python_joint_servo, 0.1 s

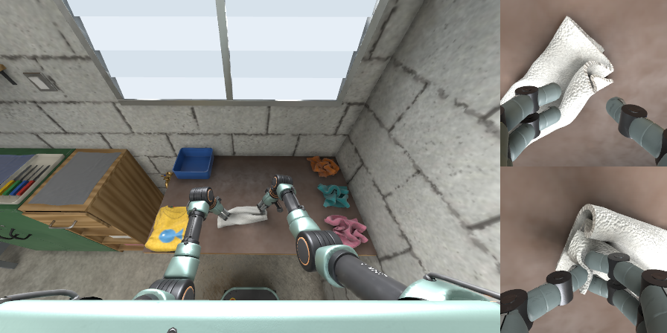R joints 27 -10 46 7 -74 -119, 526 -72 38, -3 28 -96, -52 82 25, 0, tips 0 -5 141, 12 9 145, -12 9 145. L joints 6 -8 82 3 -78 -131, 491 141 71, 17 -19 -97, 65 76 -3, 39, tips 0 29 145, 12 -28 147, -12 -28 146. Torso joints 940. Base. Head 0 50. Camera 131 0 857, 64 0 -77, 0 -100 0
right.servo_j([0.471, -0.181, 0.803, 0.125, -1.290, -2.072])
right.gripper.move(0.000)
right.move_thumb(0.000, -0.005, 0.141)
right.move_index(0.012, 0.009, 0.145)
right.move_middle(-0.012, 0.009, 0.145)
left.servo_j([0.104, -0.136, 1.437, 0.054, -1.362, -2.286])
left.gripper.move(0.039)
left.move_thumb(0.000, 0.029, 0.145)
left.move_index(0.012, -0.028, 0.147)
left.move_middle(-0.012, -0.028, 0.146)
torso.move(0.940)
base.move(0.000, 0.000, 0.000)
head.move(0.001, 0.874)

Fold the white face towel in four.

right.servo_j([0.468, -0.181, 0.807, 0.125, -1.292, -2.072])
right.move_thumb(0.000, 0.016, 0.128)
right.move_index(0.012, -0.011, 0.135)
right.move_middle(-0.012, -0.011, 0.134)
left.servo_j([0.172, -0.133, 1.409, 0.022, -1.483, -2.135])
left.gripper.move(0.040)
left.move_middle(-0.012, -0.028, 0.147)
head.move(0.001, 0.872)
